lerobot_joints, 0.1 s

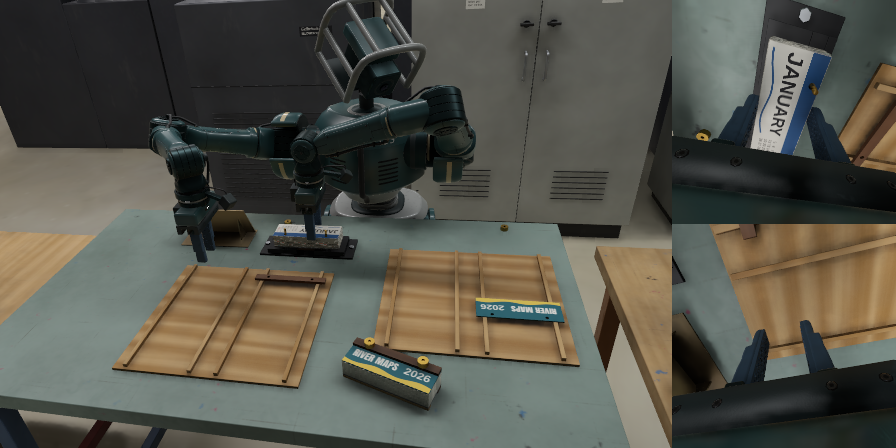R joints 121 54 -107 95 -72 96 -52, 468 -295 95, 2 0 -100, 100 3 2, 36. L joints 127 -3 -102 101 -55 71 5, 297 -97 59, 0 -1 -100, 100 2 0, 55. Torso joints 251. Base. Camera 1318 209 696, -84 -21 -51, -20 98 -7
{"right_j1.pos": 120.8, "right_j2.pos": 54.0, "right_j3.pos": -107.1, "right_j4.pos": 95.2, "right_j5.pos": -72.4, "right_j6.pos": 96.0, "right_j7.pos": -52.4, "right_grip.pos": 33, "left_j1.pos": 127.0, "left_j2.pos": -2.6, "left_j3.pos": -102.3, "left_j4.pos": 101.1, "left_j5.pos": -54.7, "left_j6.pos": 71.4, "left_j7.pos": 4.9, "left_grip.pos": 50, "t1.pos": 251.1, "forward.pos": 0.0, "left.pos": 0.0, "turn_left.pos": 0.0}

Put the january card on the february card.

{"right_j1.pos": 120.8, "right_j2.pos": 54.0, "right_j3.pos": -107.1, "right_j4.pos": 95.2, "right_j5.pos": -72.5, "right_j6.pos": 96.0, "right_j7.pos": -52.4, "right_grip.pos": 33, "left_j1.pos": 127.0, "left_j2.pos": -2.6, "left_j3.pos": -102.3, "left_j4.pos": 101.1, "left_j5.pos": -54.7, "left_j6.pos": 71.4, "left_j7.pos": 4.9, "left_grip.pos": 64, "t1.pos": 251.1, "forward.pos": 0.0, "left.pos": 0.0, "turn_left.pos": 0.0}
